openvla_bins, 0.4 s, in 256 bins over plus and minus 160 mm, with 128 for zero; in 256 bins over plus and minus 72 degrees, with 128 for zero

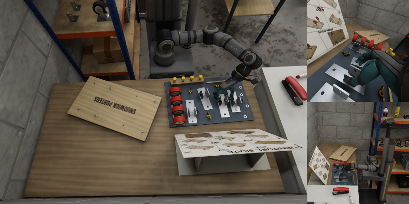R 363 -20 909, 7 81 58, -100 8 2, 52, tips 13 7 104, 18 71 105, 4 72 105. Base. Camera 890, -5 -44 -90

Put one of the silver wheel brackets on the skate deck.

128 130 133 128 128 128 120 128 132 128 128 123 128 127 123 128 128 128 128
